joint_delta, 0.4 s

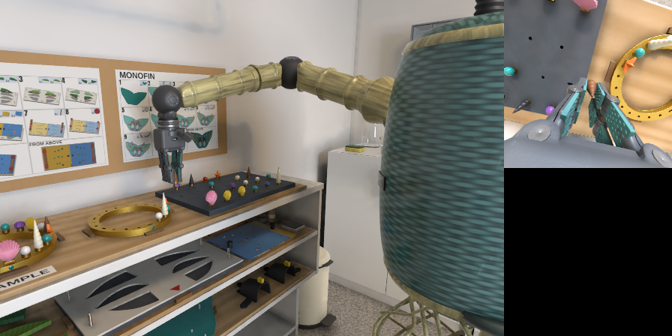R joints 113 46 63 100 104 78 -98, 766 -241 925, 0 0 -100, 55 84 0, 15. Torso joints 566. Base. Camera 332 661 1162, 19 -96 -21, -98 -20 0

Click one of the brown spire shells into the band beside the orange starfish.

R476439516472501488507485 B500500500
